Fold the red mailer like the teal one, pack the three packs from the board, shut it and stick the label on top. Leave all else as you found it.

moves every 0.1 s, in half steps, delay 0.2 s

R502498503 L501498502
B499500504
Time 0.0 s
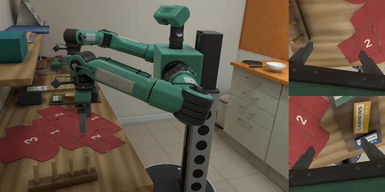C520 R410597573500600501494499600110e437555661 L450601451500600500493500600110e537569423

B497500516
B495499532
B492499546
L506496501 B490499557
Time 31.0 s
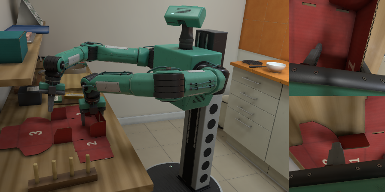C520 R393621522490598481593515532000e420569623 L442633516492597523594499535070e521562450

R531490511501498494500
R535492511503498489500
R538494512504496483500
R542498514504496481500
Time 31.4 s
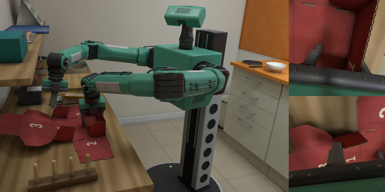C520 R398617524492598481593514533000e420568625 L442633516492597523594499535070e521562450

R542502514503496482500
R542506514502498485500
R540512515501498490500
R538516516500498496500
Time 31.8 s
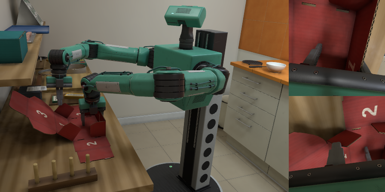C520 R405614526503598481594503535000e419568627 L442633516492597523594499535070e521562450

R542520518500500496500
R546520521500500496519
R548522520501500497500
R545520519499500498540
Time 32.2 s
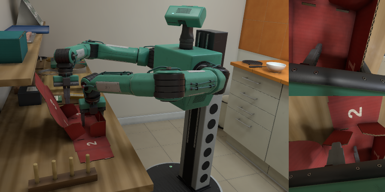C520 R414614529506598480594501535000e419569633 L442633516492597523594499535070e521562450

R538520519501500497522
R528522515502500496515
R517518513
R511522510503500493500
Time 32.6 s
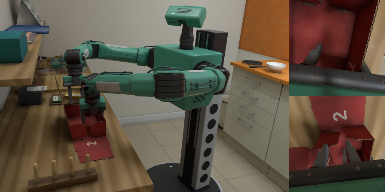C520 R423615533507597478593502536050e419570637 L442633516492597523594499535070e521562450

R507524507
R505528504e500506496
R503530501
R500528500503500498497
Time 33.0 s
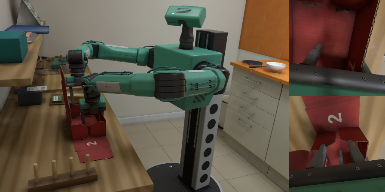C520 R424616534508597478593500535052e419570638 L442633516492597523594499535071e521562450

hold
R500526500
hold
hold
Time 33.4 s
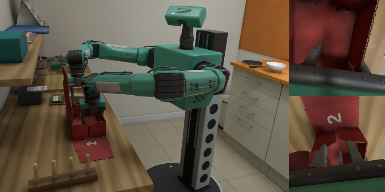C520 R425616534509597478593500536048e419570638 L442633516492597523594499535070e521563450

hold
R500526500503500498503
hold
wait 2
L502498492
